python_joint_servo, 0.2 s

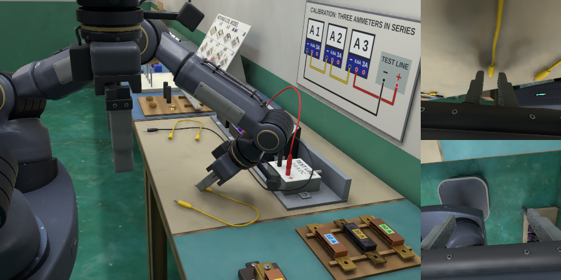R joints 6 -20 10 109 -17 91 3, 259 -283 282, 0 0 -100, 0 -100 0, 110. L joints -32 75 -9 54 -20 103 -12, 463 21 23, -44 50 -74, -75 -66 0, 21. Torso joints 445. Base. Camera 234 -734 479, 27 87 -40, 96 -28 3
right.servo_j([0.098, -0.346, 0.172, 1.907, -0.291, 1.597, 0.060])
right.gripper.move(0.110)
left.servo_j([-0.564, 1.307, -0.149, 0.945, -0.344, 1.790, -0.213])
left.gripper.move(0.021)
torso.move(0.445)
base.move(0.000, 0.000, 0.000)

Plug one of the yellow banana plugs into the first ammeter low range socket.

left.servo_j([-0.561, 1.317, -0.149, 0.947, -0.345, 1.777, -0.211])
